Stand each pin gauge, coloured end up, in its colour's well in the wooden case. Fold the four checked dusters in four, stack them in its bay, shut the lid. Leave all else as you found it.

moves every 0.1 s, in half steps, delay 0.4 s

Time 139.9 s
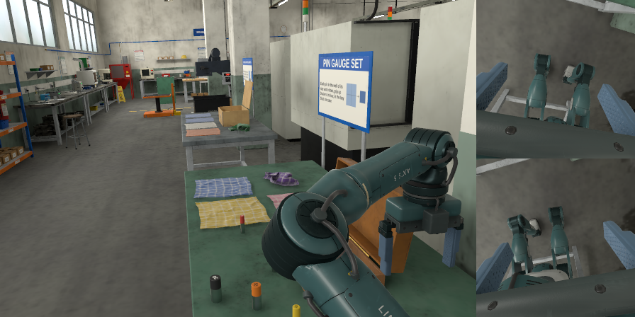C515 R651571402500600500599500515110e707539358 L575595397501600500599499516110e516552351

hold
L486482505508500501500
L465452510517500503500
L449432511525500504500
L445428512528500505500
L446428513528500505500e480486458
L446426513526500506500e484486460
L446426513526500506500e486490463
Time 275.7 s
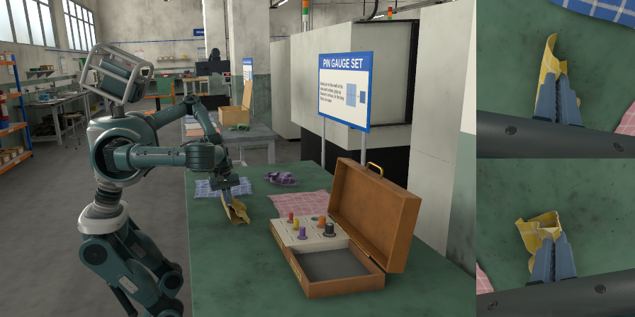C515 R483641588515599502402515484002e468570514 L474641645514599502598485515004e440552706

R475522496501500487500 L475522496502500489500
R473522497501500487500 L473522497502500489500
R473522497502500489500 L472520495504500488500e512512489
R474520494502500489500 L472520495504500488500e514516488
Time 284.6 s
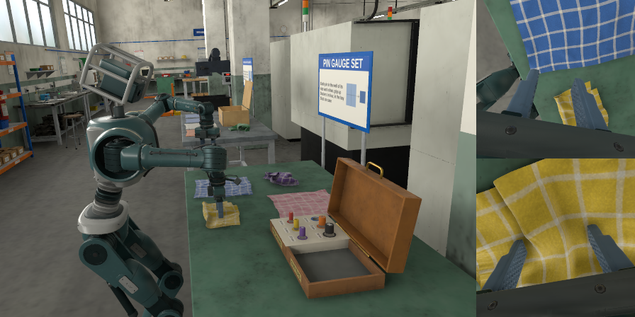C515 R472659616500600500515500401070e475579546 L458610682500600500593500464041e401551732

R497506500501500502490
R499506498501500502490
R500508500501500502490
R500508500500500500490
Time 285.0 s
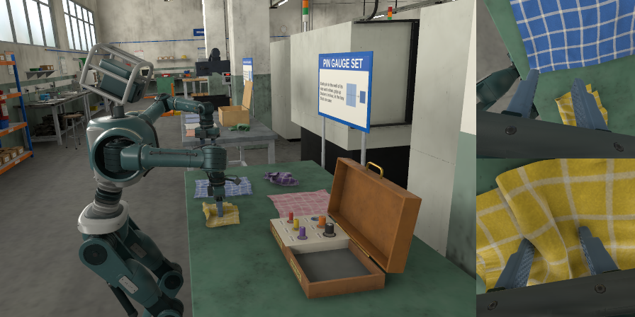C515 R472659616501600500515500401051e475579546 L458610682500600500593500464041e401551732

R498506501500500500490
R497506500500500500490
R499508498501500502490
R499508498501500502490
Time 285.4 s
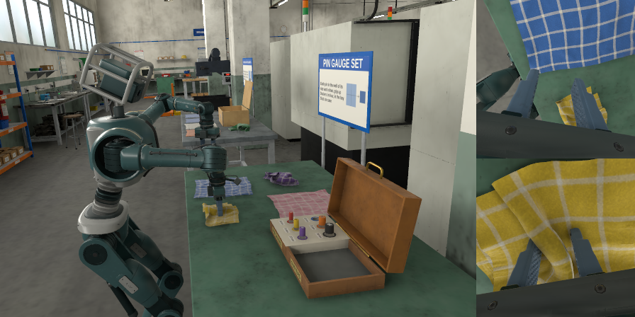C515 R472659616501600500515500401032e475579546 L458610682500600500593500464041e401551732

R499506498500500500491
R499508498498500501492
R499508498498500501495
hold
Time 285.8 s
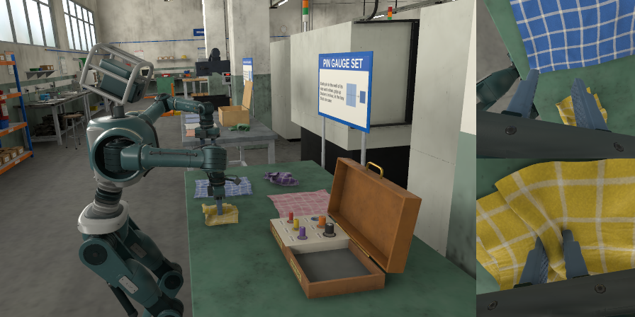C515 R472659616500600501515501401013e475580545 L458610682500600500593500463041e401551732

R499508498
R499506498
hold
R499508498500500500490
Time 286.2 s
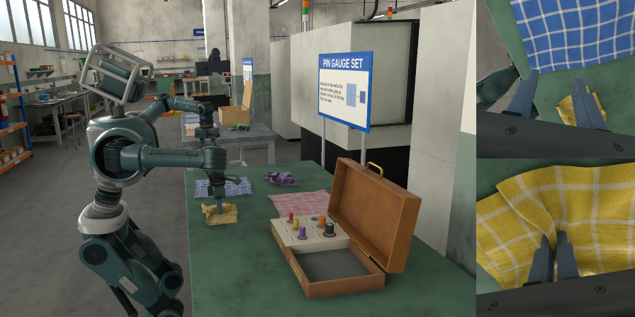C515 R472659616501600500515500401006e475579546 L458610682500600500593500464041e401551732

hold
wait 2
R499506498
hold
hold
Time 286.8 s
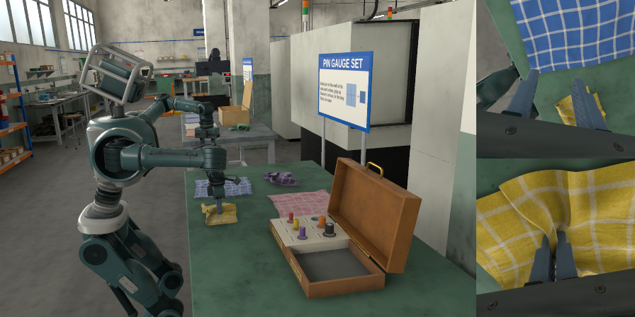C515 R472659616501600500515500401004e475579546 L458610682500600500593500464041e401551732

R500496497
R500484497500500503500
R499476498
R500474500
R498472501
R498474501498498501500
R500484500
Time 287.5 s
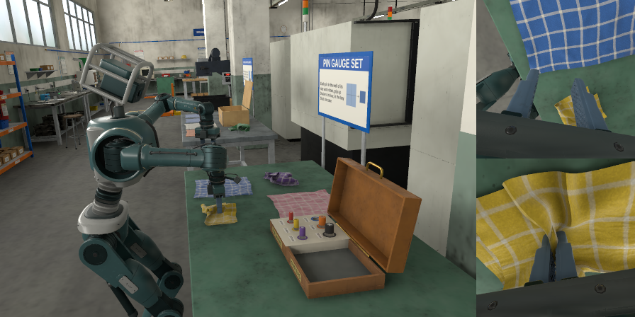C515 R472656616500600500515500401003e475578545 L458610682499600500593500464041e401551732

hold
hold
hold
hold
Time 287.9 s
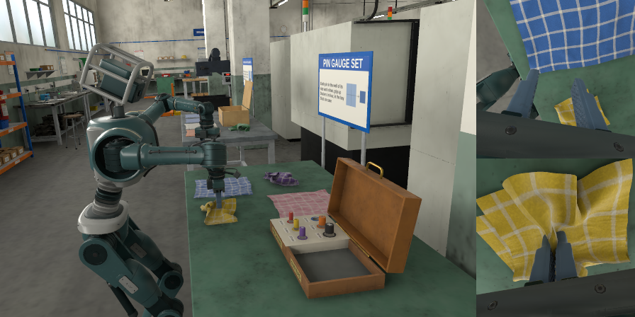C515 R472651616499600500515500401003e475575545 L458610682500600500593500464041e401551732

R500488500
R498476501
R500470500502502499500
R500470500
R500470500
R498472501
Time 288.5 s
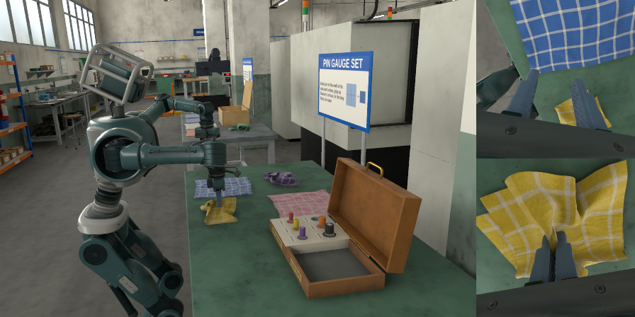C515 R472648616500600500516500401003e475574544 L458610682500600500593500463041e401551732

R498482501
hold
hold
hold
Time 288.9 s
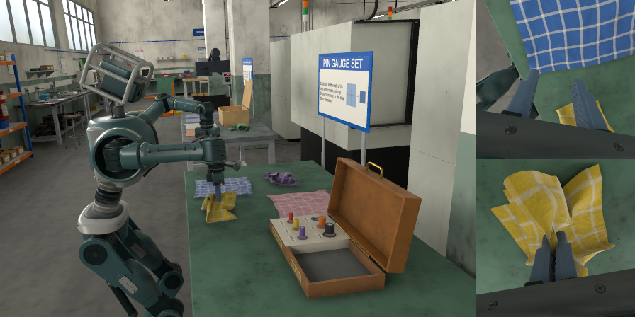C515 R472643616500600500515500401003e475571543 L458610682500600500593500464041e401551732

R503476490
R503452481
R504440478
R504442478
R504442478499498498500
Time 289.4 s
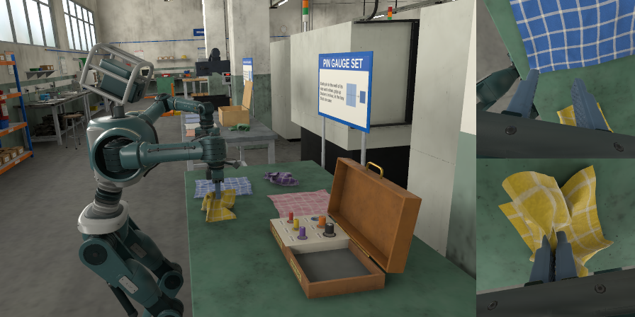C515 R472641616500600500515500401003e475569543 L458611682500600500593500464041e401551732

R504444475
R512456465
R520470452
R524476444e485486447
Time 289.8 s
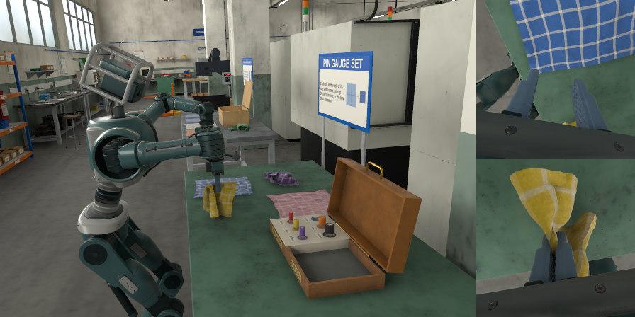C515 R473629612500600501515500401003e473563537 L458611682500600500593500463041e401551732

R524478444e483486448 Le499492498
R523478445
R523476445
R524476444
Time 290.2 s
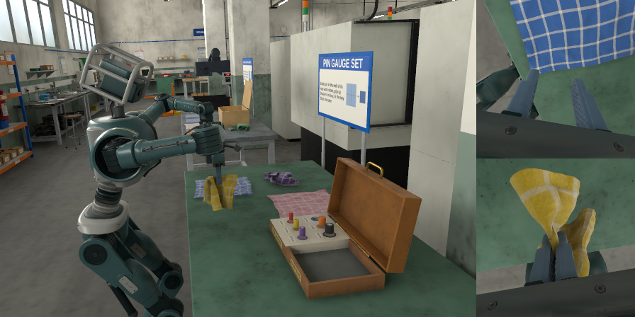C515 R476620603501600500515500401003e471559527 L458611682500600500593500464041e401551732

R523478450
R516486467
hold
hold
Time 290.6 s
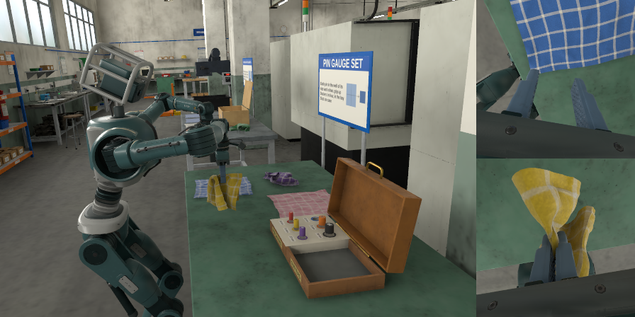C515 R481615590500600500515500401003e467558516 L458611682499600500593500464041e401550731

hold
hold
hold
hold
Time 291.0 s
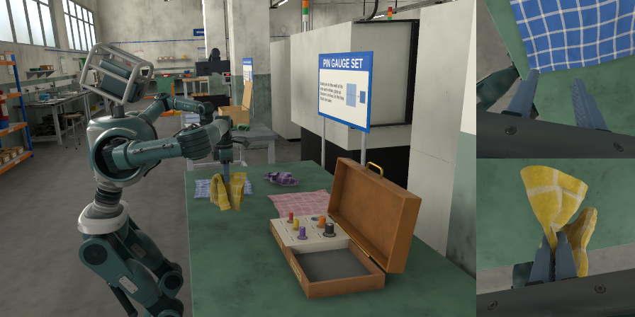C515 R483613585500600500515500401003e465558513 L458611682499600500593500464041e401550731

hold
B500499500
B501497500
B502493500
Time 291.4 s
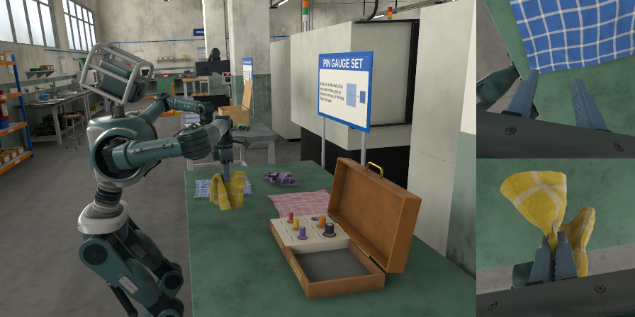C515 R483613586500600500515500401003e465558513 L458611682499600500593500464041e401550731

B502489500
B503484500
R499500498 B504481500
B505477500
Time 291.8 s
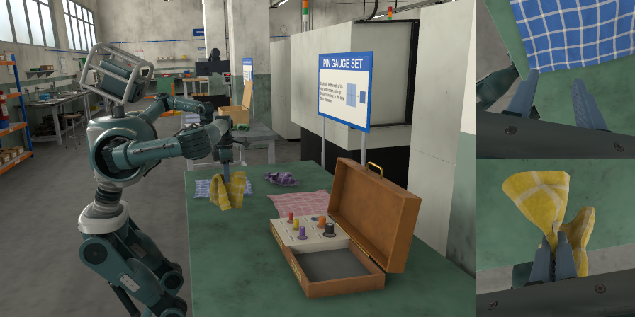C515 R483613585501600500515500401003e466558512 L458611682500600500593500463041e402550730

B506474500
B507470500
B507468500
B507466499
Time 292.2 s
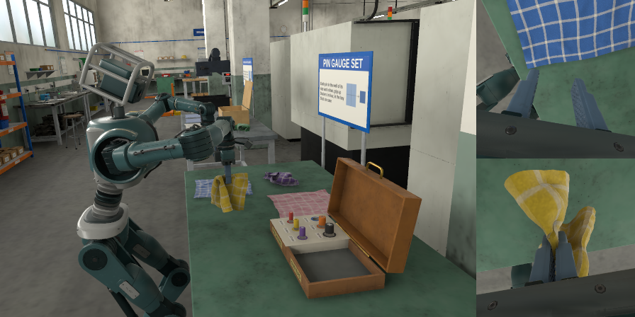C515 R485613578501600500515500401003e468558504 L461610675500600500593500463041e404550723

B508464499
B508462500
B508461500
B508461500
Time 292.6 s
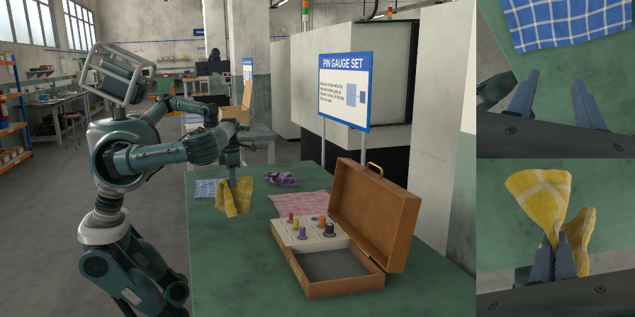C515 R490613566500600500515500401003e473558491 L465611663499600500593500463041e409550710

B509461500
B509461500
B508462499
B508464499
